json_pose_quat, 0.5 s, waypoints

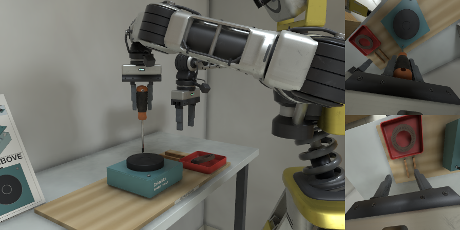R 308 -295 134, 0 -1 -100, 45 89 0, 60. L 425 -154 219, 0 0 -100, 97 25 0, 33. Base. Camera 220 721 368, 13 -97 -19, -99 -13 0
{"right": {"position": [0.308, -0.295, 0.134], "rotation": [0.003, 0.232, 0.973, -0.003], "gripper": 0.060}, "left": {"position": [0.425, -0.154, 0.219], "rotation": [0.000, 0.612, 0.791, -0.001], "gripper": 0.033}, "base": [0.000, 0.000, 0.000]}

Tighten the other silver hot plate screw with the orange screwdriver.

{"right": {"position": [0.309, -0.294, 0.132]}, "left": {"position": [0.427, -0.152, 0.219], "rotation": [0.000, 0.083, 0.997, 0.000], "gripper": 0.023}, "base": [0.001, 0.000, 0.000]}
